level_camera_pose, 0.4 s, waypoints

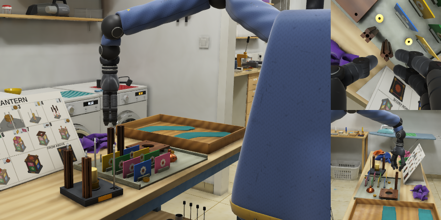R -206 337 1550, 1 100 0, 12 0 -99, 28, tips 0 -26 176, 15 25 178, -15 25 178. Camera 506, 0 19 98, 100 -2 0
R448584638501600500512500401028t500500500i500500500m500500500

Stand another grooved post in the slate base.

R448594638501600500513500401028t500499500
